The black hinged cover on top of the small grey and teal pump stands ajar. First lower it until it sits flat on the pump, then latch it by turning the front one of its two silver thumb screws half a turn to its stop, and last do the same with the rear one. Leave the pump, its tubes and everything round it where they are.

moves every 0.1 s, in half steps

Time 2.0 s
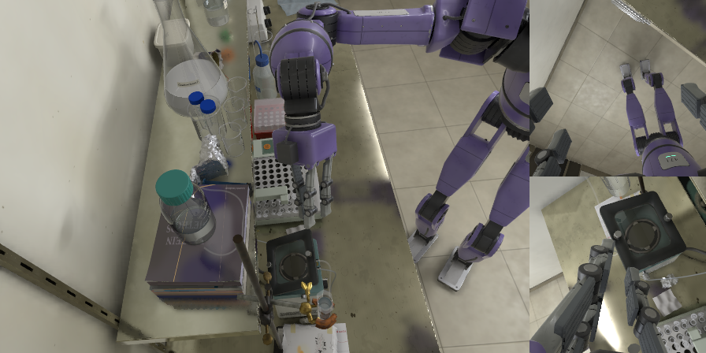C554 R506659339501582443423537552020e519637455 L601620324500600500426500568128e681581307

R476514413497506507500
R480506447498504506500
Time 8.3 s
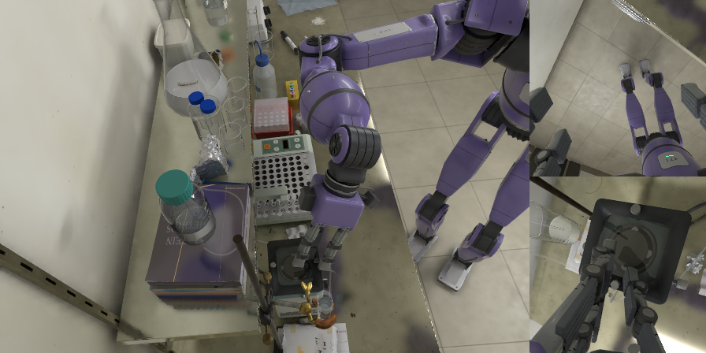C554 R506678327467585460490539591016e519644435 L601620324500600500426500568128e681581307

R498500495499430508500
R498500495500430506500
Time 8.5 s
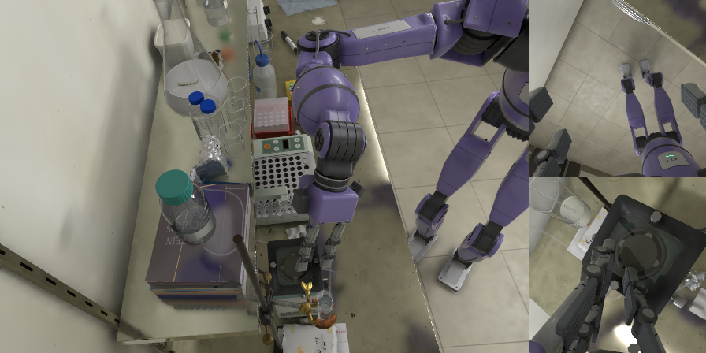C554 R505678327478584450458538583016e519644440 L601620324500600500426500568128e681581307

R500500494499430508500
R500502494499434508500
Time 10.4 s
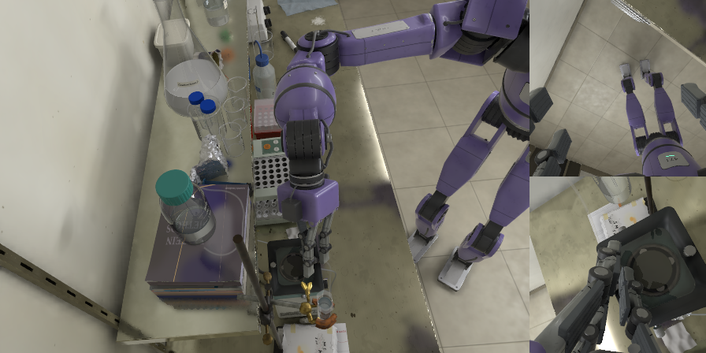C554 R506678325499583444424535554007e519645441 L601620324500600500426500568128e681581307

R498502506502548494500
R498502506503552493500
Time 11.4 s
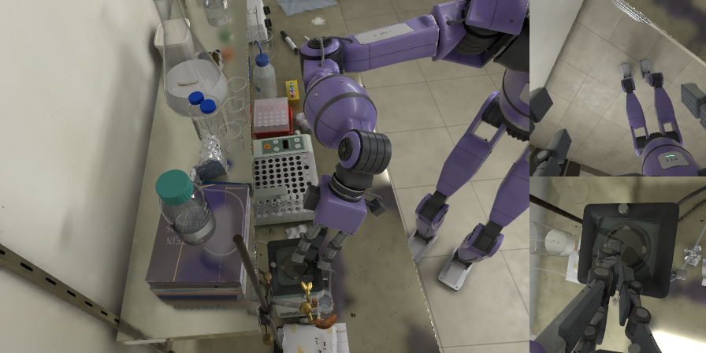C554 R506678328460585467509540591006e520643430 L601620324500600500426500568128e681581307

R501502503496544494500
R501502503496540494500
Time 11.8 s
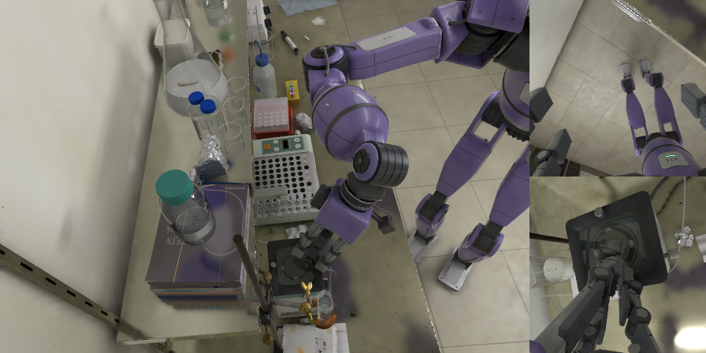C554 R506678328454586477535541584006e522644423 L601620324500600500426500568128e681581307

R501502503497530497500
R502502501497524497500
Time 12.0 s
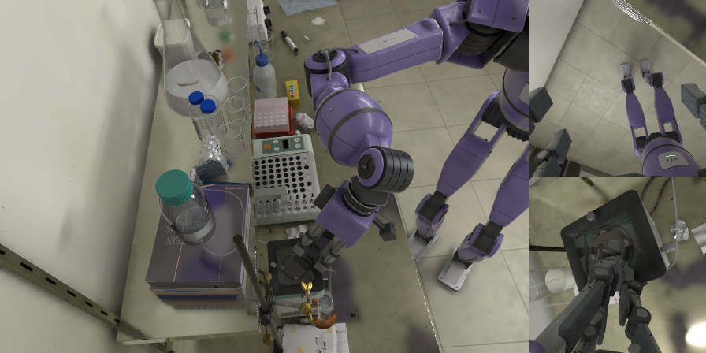C554 R507678328452586483548542577006e522644420 L601620324500600500426500568128e681581307

R502502501497520497500
R502500501499512497500
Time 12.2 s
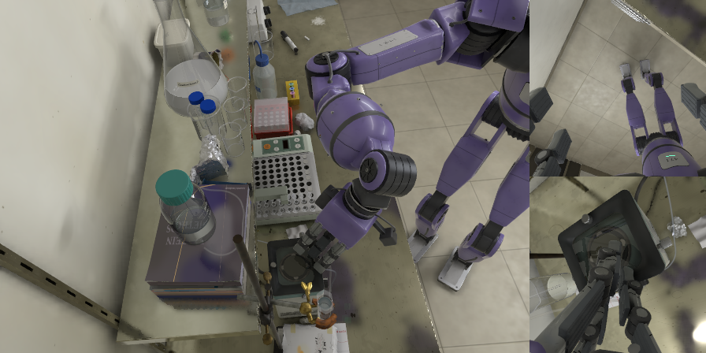C554 R507678329451586486554542573006e523644418 L601620324500600500426500568128e681581307

hold
hold
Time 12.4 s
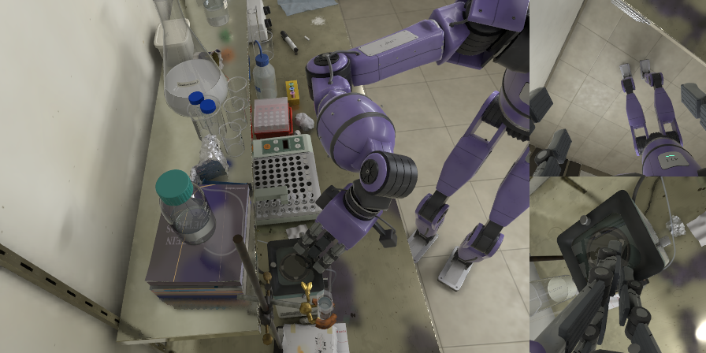C554 R507678329451586487555542573006e523644418 L601620324500600500427500568128e681581307

R500500500498502499511
hold
hold
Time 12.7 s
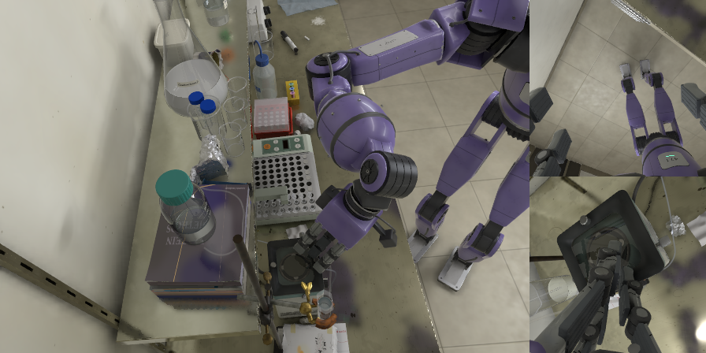C554 R507678329451586487555542572008e523644418 L601620324500600500426500568128e681581307

hold
hold
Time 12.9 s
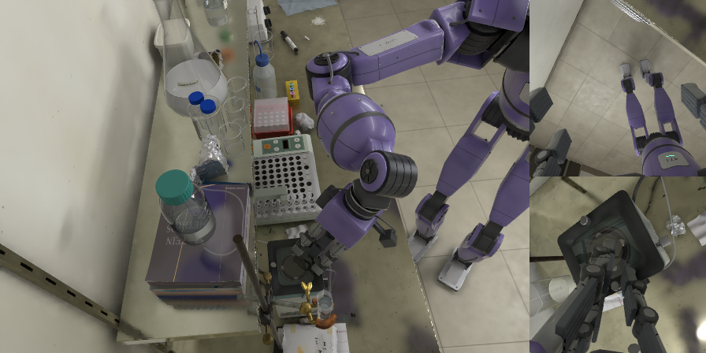C554 R507678329452586487555542572016e523644418 L601620324500600500426500568128e681581307

hold
R502500501
R506486502
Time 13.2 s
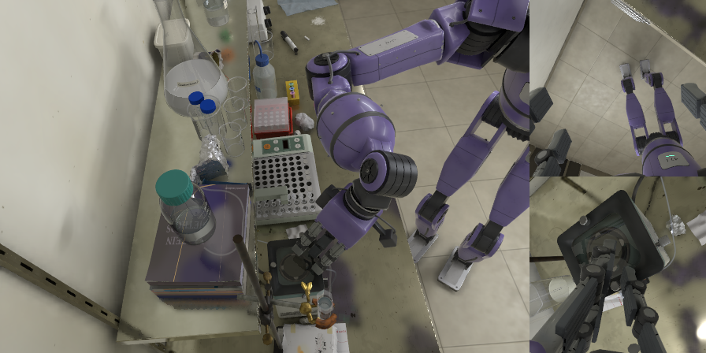C554 R507678329452586487555542572016e523644418 L601620324500600500426500568128e681581307

R506472502497502501483
R482474502483512511500
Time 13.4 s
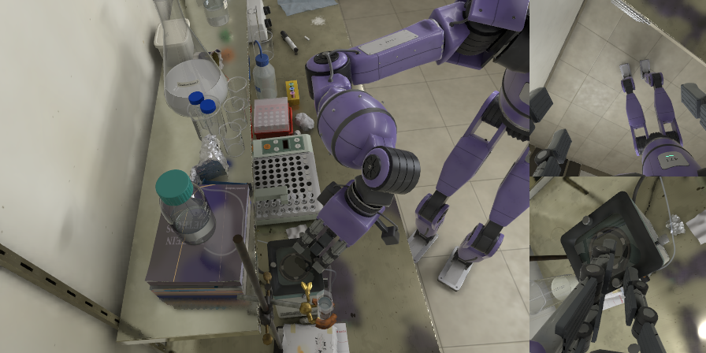C554 R508675329451586486556543571017e523643418 L601620324500600500426500568128e681581307

R454488503468522522500
R439498502462526526500
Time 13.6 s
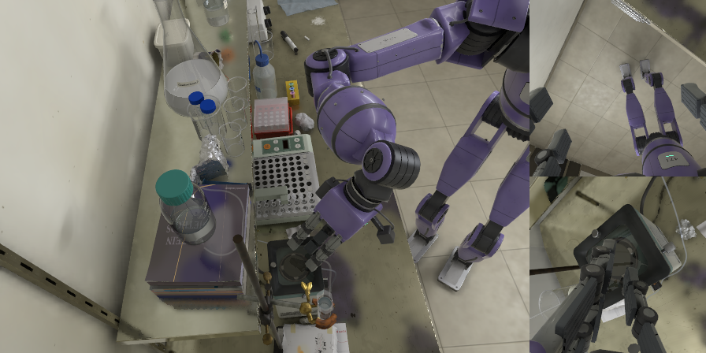C554 R503674329443580481557555560016e522644422 L601620324500600500426500568128e681581307

R437504501459526527500
R440512500459526527500
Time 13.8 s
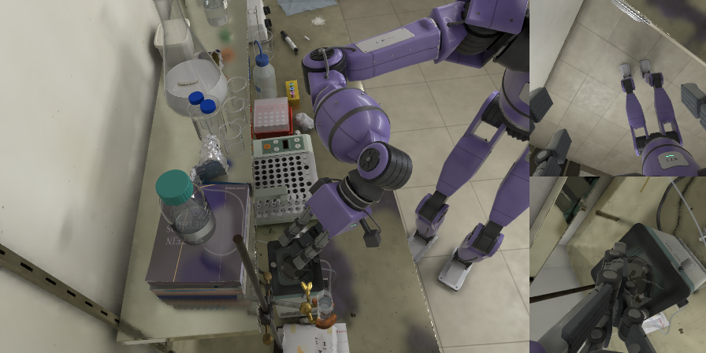C554 R497674329436573477557566549000e521647426 L601620324500600500426500568128e681581307

R444518502461526528500
R454518502470520523500
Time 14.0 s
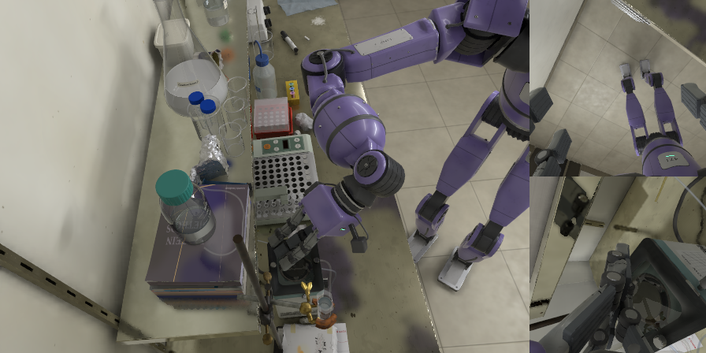C554 R489676330424559473552581528000e521651428 L601620324500600500426500568128e681581307

R468516500479514515500
R483510500488508508500
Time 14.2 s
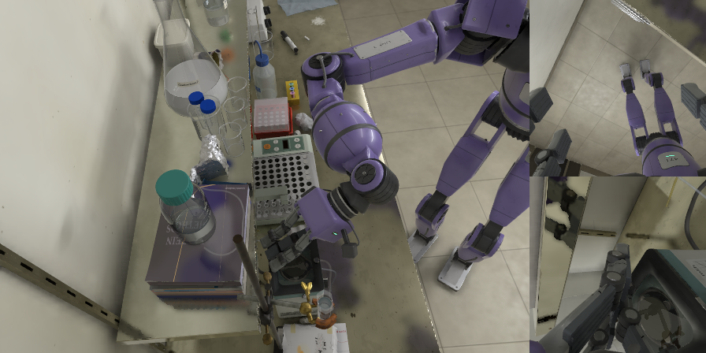C554 R485678330419552473549586518000e521654429 L601620324500600500426500568128e681581307

R496504500
R501500503499500502500
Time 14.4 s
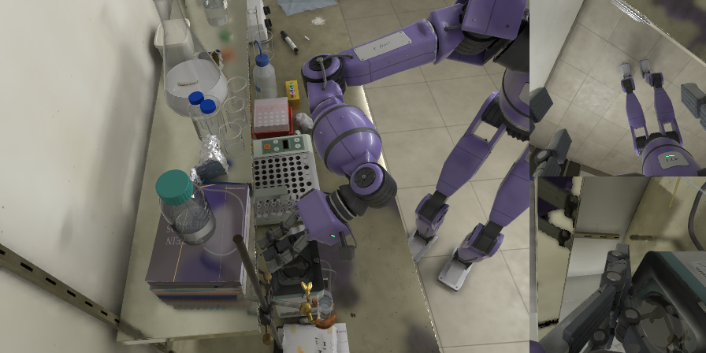C554 R485678330418550473548586516000e521654429 L601620324500600500426500568128e681581307

hold
hold
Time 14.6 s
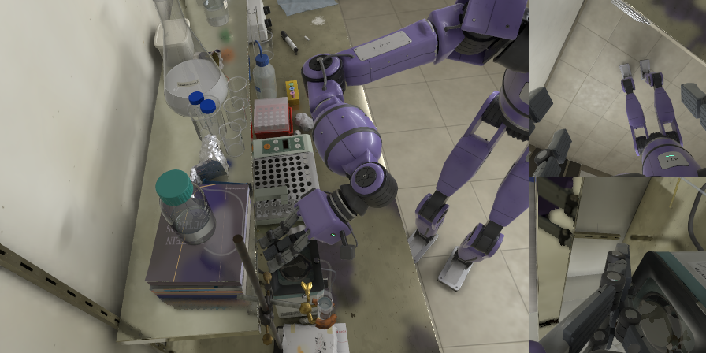C554 R485678330418550473547587515000e521654430 L601620324500600500426500568128e681581307

hold
hold
R501500498
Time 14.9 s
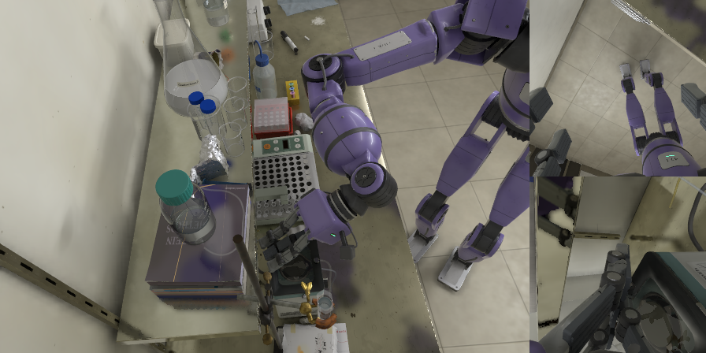C554 R485678330418550473547587515000e521654430 L601620324500600500426500568128e681581307

hold
R501500498
hold
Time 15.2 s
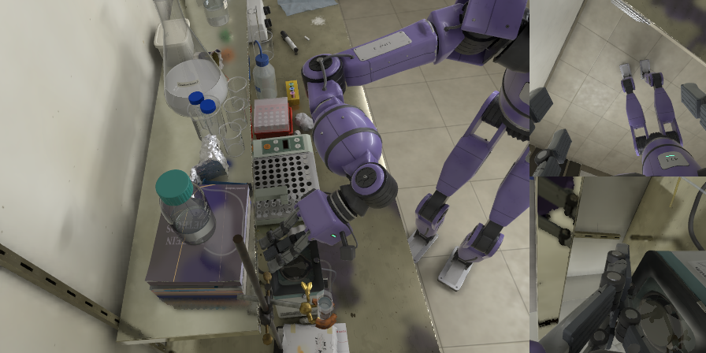C554 R485678329418550473547587516000e521654429 L601620324500600500426500568128e681581307

hold
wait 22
R493508497
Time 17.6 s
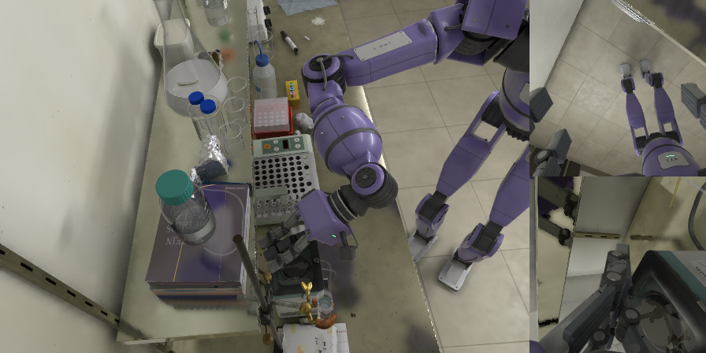C554 R485678329418550473547587516000e522654429 L601620324500600500426500568128e681581307

R486516497
R492520499
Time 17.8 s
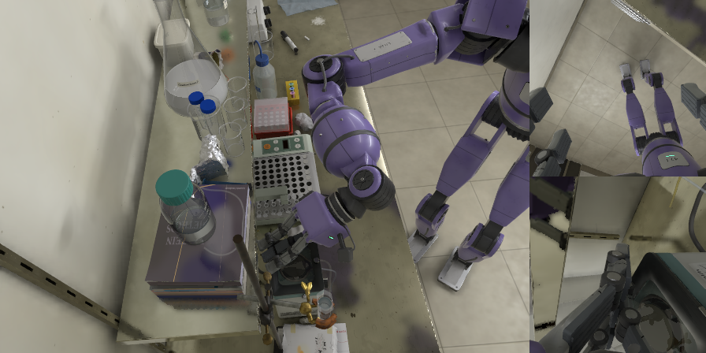C554 R484680329418550473547587515000e522655429 L601620324500600500426500568128e681581307

R502520501500502500500
R506520507501512498500
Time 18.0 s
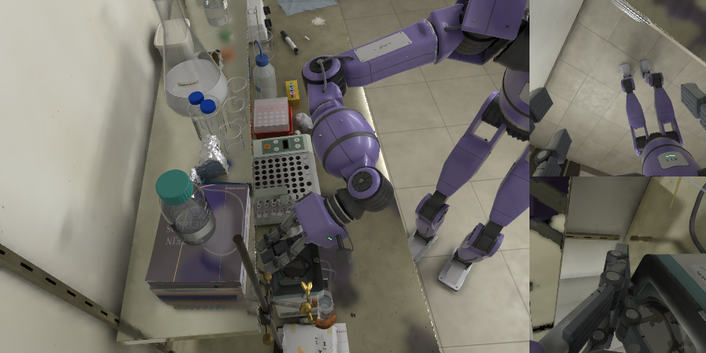C554 R483680329417549473547587514000e522656429 L601620324500600500426500568128e681581307

R506522513503522497500e505492472
R508520518505528498500e504478461
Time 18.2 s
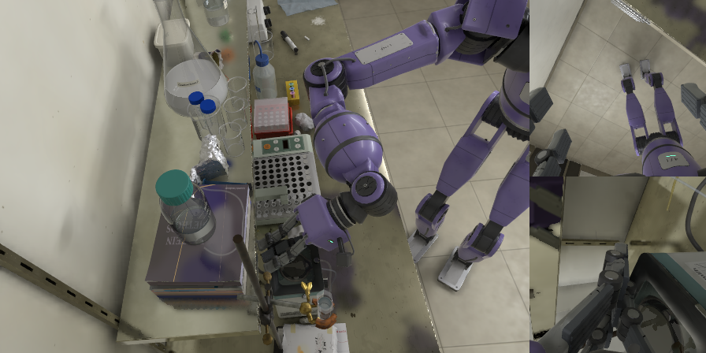C554 R484680330416549477548587511000e522655426 L601620324500600500426500568128e681581307

R509520521505532498500e508480458
R512520518503532497500e510484457
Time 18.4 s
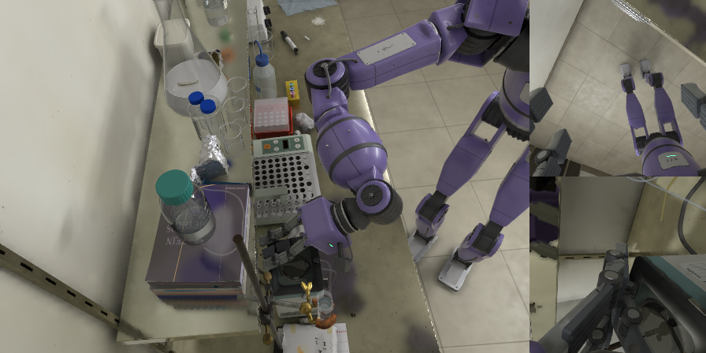C554 R484680332413549490548587503000e523652421 L601620324500600500426500568128e681581307

R514516514505528498500e510482459
R509508510506518496500e507480471
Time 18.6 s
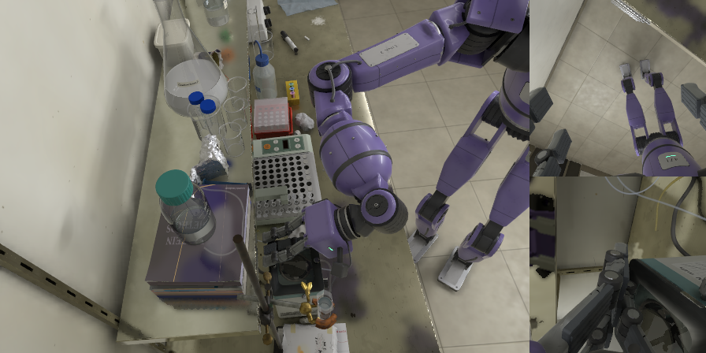C554 R485681333413549498549587498000e524650416 L601620324500600500427500568128e681581307

R501498503506504496500e501476492
R497492492505482498500e490462520
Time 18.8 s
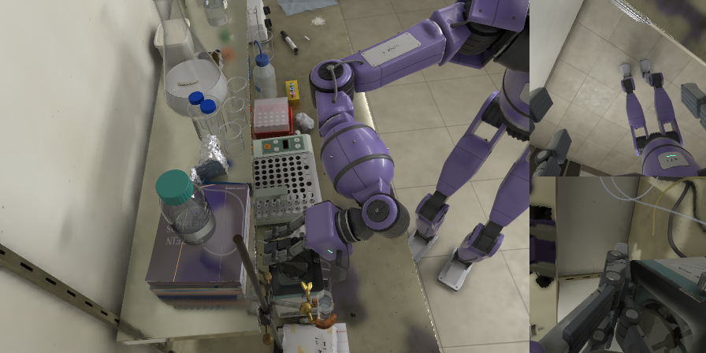C554 R485680334413549503549587496000e524647415 L601620324500600500426500568128e681581307

R492492482503462499500e482450547
R491496479501454498500e482462564
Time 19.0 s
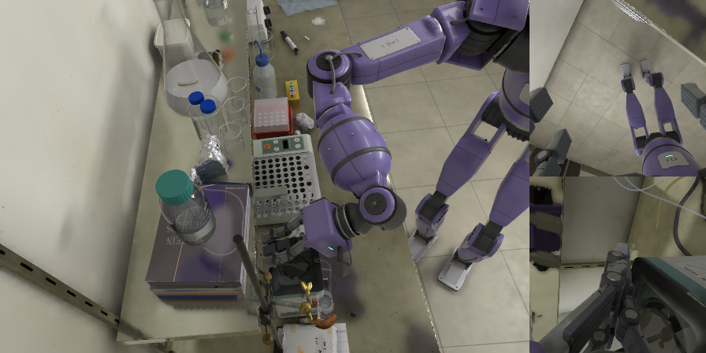C554 R484680332414550492549587505000e522642420 L601620324500600500426500568128e681581307

R495504481501454498500e485482561
R501514487500470500500
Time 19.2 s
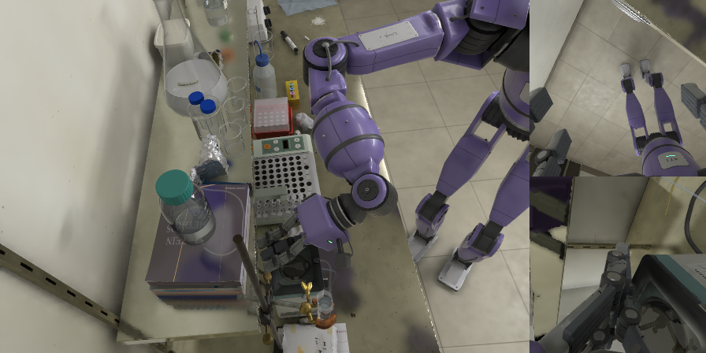C554 R483680329416550477548587513000e521640426 L601620324500600500426500568128e681581307

R505520498500490500500
R507520505501508498500
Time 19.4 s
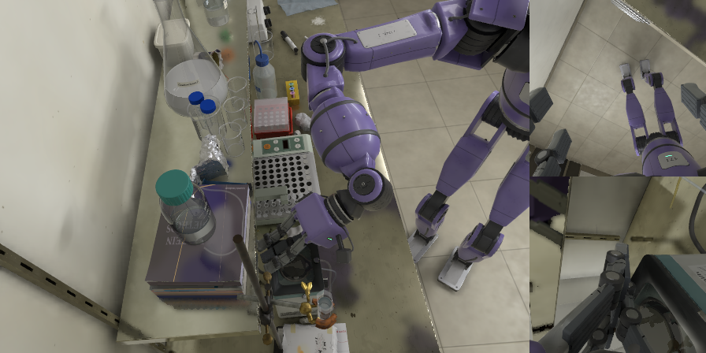C554 R483680329417549473547587514000e520640428 L601620324500600500427500568128e681581307

R506520511503522499500
R508520518503530497500
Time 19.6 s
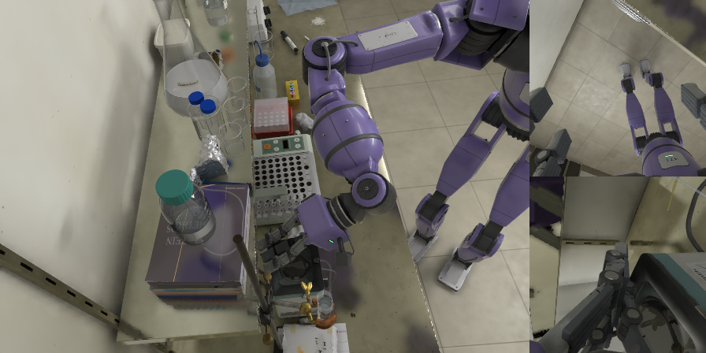C554 R484680330415548479547588510000e521641425 L601620324500600500427500568128e681581307

R509520521504532495500e512500453
R512520520506532496500e514488454
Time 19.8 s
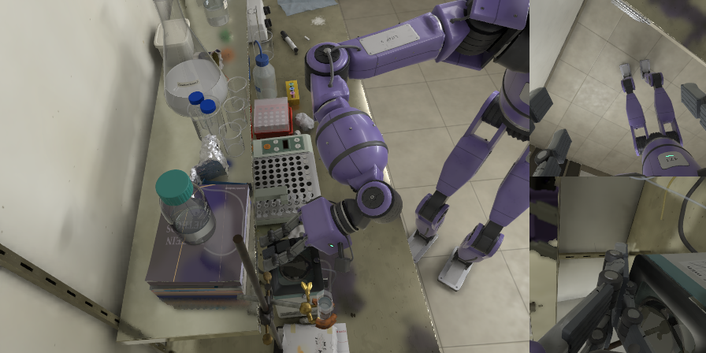C554 R484680331413549489549587503000e522641420 L601620324500600500426500568128e681581307

R514516518505528498500e514484454
R508506512505518498500e510482469
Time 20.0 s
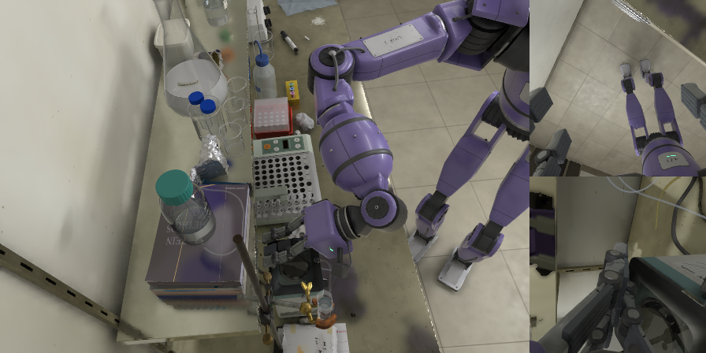C554 R485681333413549499549587497000e524639416 L601620324500600500426500568128e681581307

R504496506e505478487
R509488504e504472491
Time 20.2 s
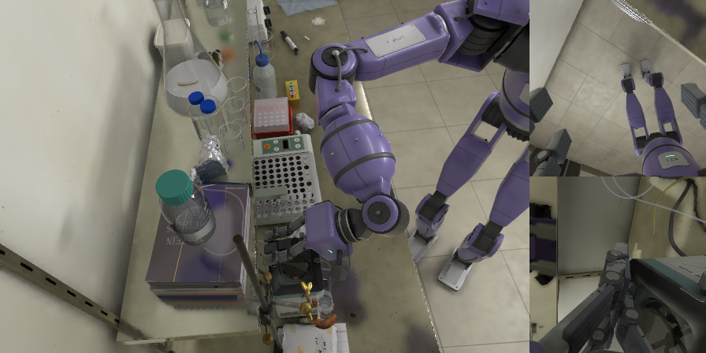C554 R485680333413549502549587497000e524636414 L601620324500600500426500568128e681581307

R519480501505496498514e503462499
R515482495514482491500
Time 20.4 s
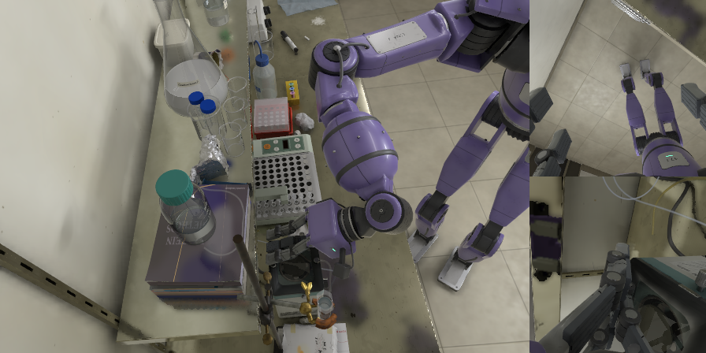C554 R487678334413550502550587499000e524632414 L601620324500600500426500568128e681581307

R508488490524466483500
R502496490529460481500
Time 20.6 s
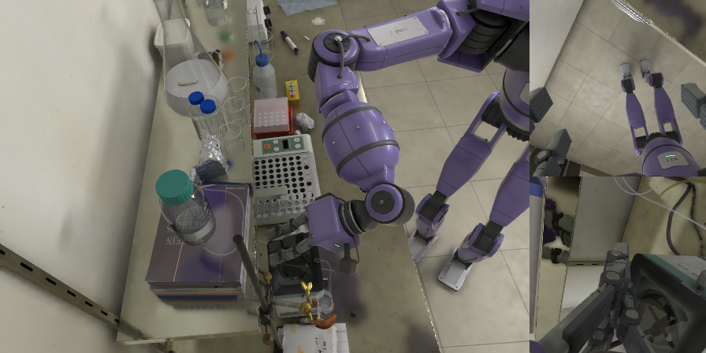C554 R488677333417555496554583514000e524629417 L601620324500600500427500568128e681581307

R500494489530460479500
R502494488530460479500
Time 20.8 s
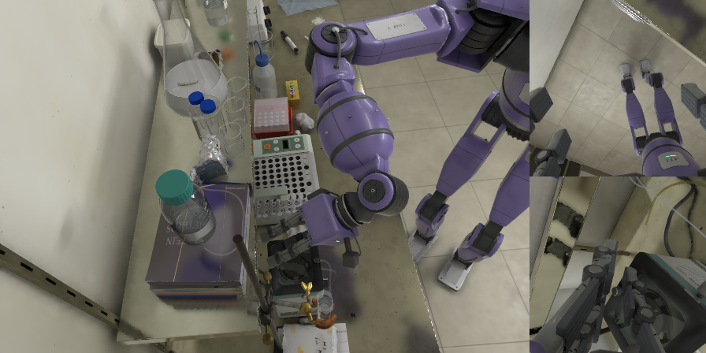C554 R488677332421560492556578527014e523627420 L601620324500600500426500568128e681581307

R502494488528458479500
R499496491528458479500
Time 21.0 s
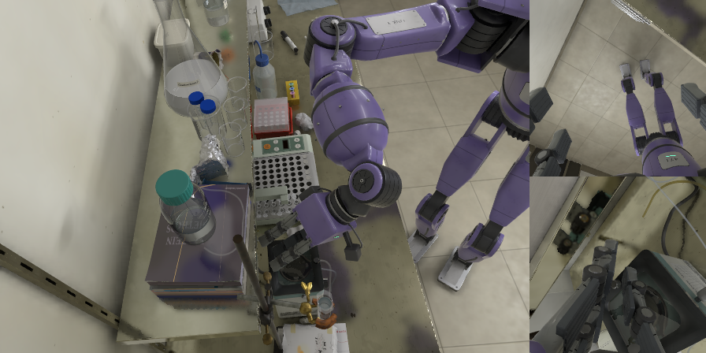C554 R488676330427568487557569545014e523624422 L601620324500600500427500568128e681581307

R497496492529460481500
R495496492525464484500
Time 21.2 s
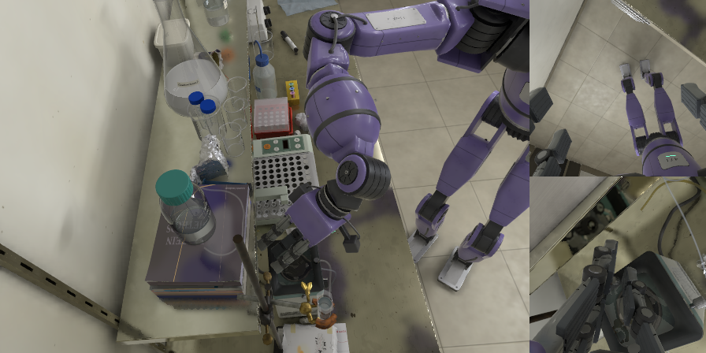C554 R488675329437576484552556564014e523623423 L601620324500600500426500568128e681581307

R495500490521470485500
R492510493517478485500
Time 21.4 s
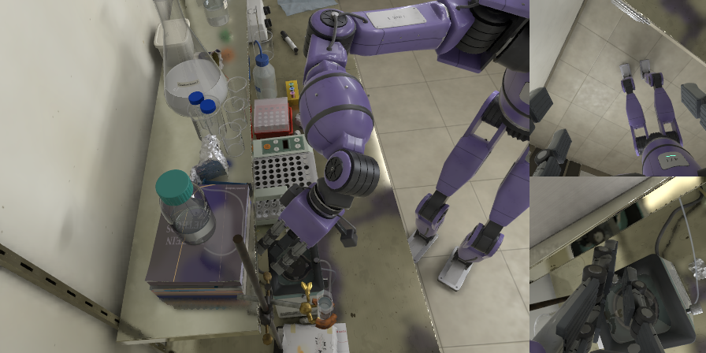C554 R487675328444581483547548574014e523622423 L601620324500600500426500568128e681581307

R487518495512486485500
R488518498507494492500
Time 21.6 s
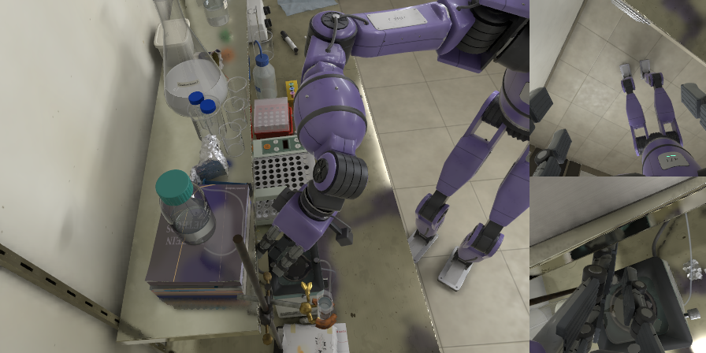C554 R486677328450585484545541579014e523623421 L601620324500600500426500568128e681581307

R496512499
R500506500
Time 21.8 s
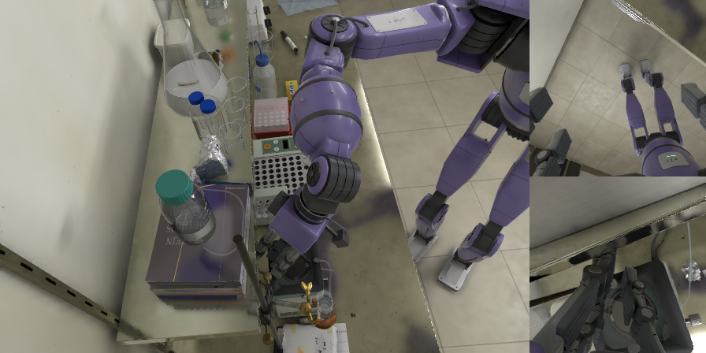C554 R485678327451586485545540580014e523623421 L601620324500600500426500568128e681581307

hold
hold
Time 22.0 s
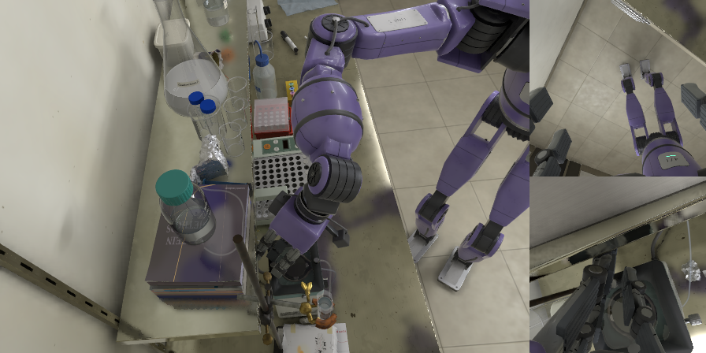C554 R485678327451586485545540580014e523623421 L601620324500600500426500568128e681581307

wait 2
R500502500500500500493
R500502500500500500493
R500502500500500500493
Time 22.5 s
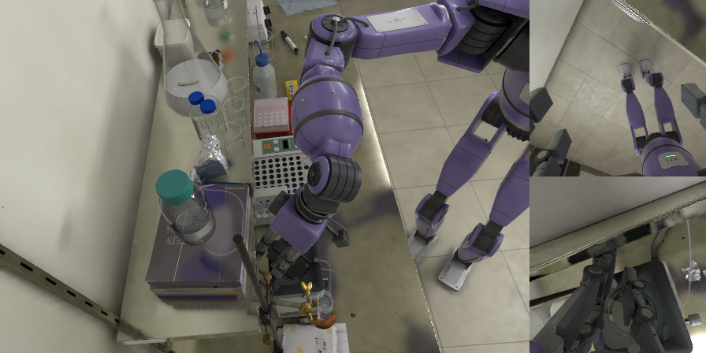C554 R486678327451586485545540580014e523623421 L601620324500600500426500568128e681581307

hold
hold
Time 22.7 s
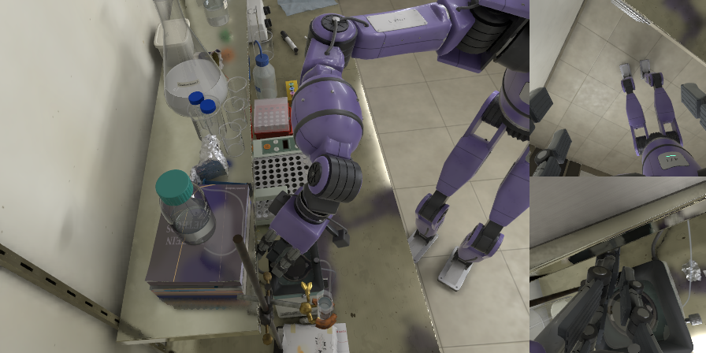C554 R486678327451586485545540580008e523623421 L601620324500600500426500568128e681581307

hold
hold
hold
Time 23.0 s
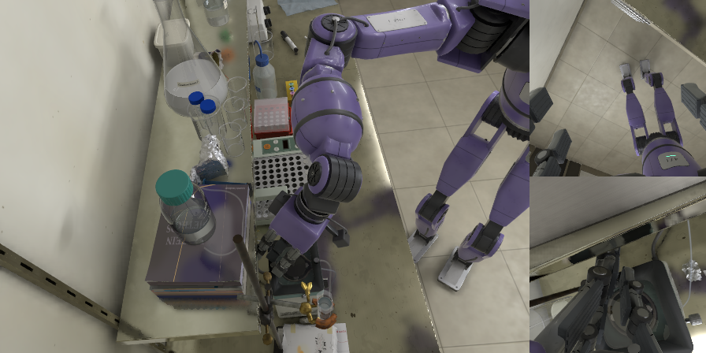C554 R486678327451586484545540580008e523623421 L601620324500600500426500568128e681581307

hold
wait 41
R500502500500502500500
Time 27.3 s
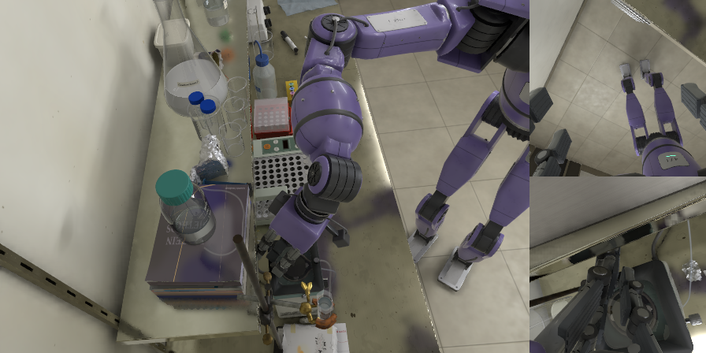C554 R486678327451586484545540580008e523623421 L601620324500600500426500568128e681581307

R500502500500510500500
R502502501499520497500
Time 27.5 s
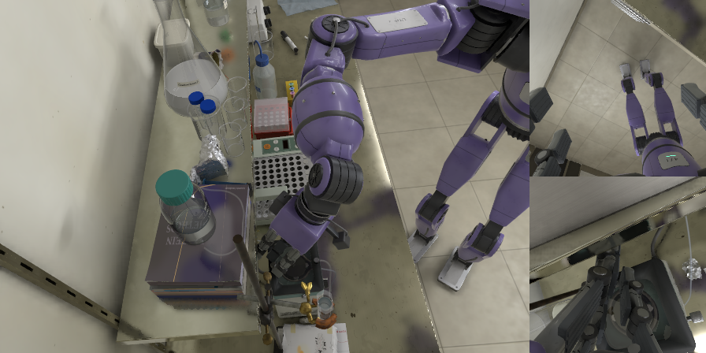C554 R486678327450586487549541577008e523623420 L601620324500600500426500568128e681581307

R502502501497528497500
R501502503496532499500
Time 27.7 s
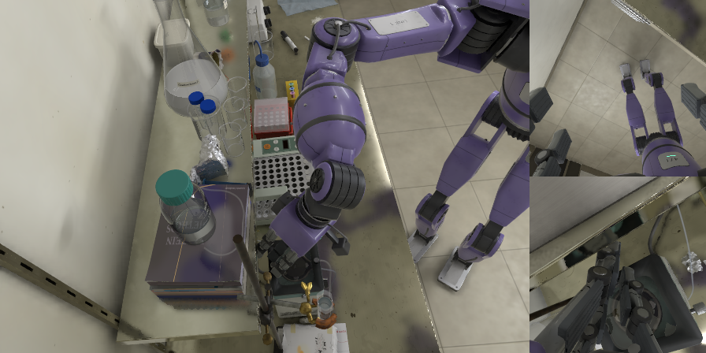C554 R486678327450586491558541570008e524624418 L601620324500600500426500568128e681581307

R501502503496534499500
R501502503496536499500
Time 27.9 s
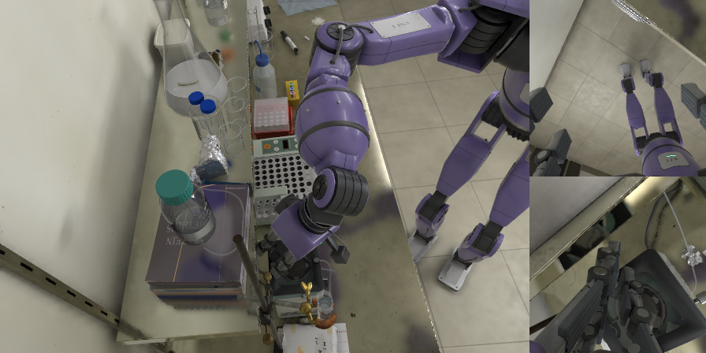C554 R486678327450586497567541562008e525624414 L601620324500600500426500568128e681581307

R501502503496536500500
R501502503496534500500
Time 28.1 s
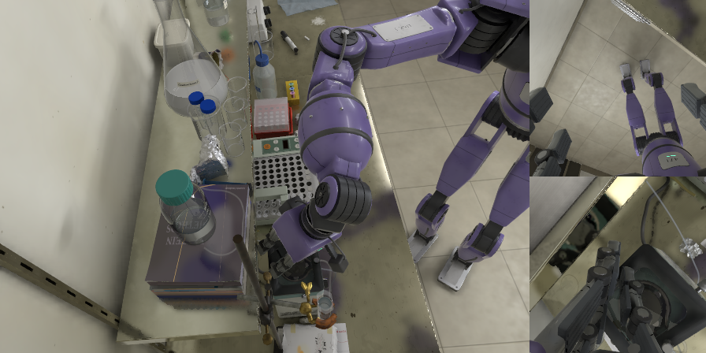C554 R487678327449586501573542554008e527624411 L601620324500600500426500568128e681581307

R501502503496526499500
R501502503496518499500
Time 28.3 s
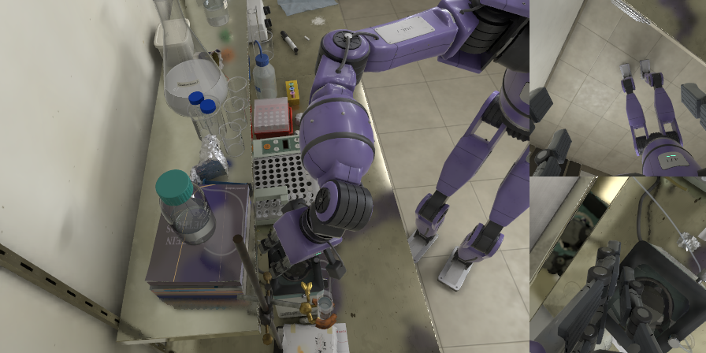C554 R487678327450587506579543544008e528625408 L601620324500600500427500568128e681581307

R499502504498510499500
R499502504500504500500
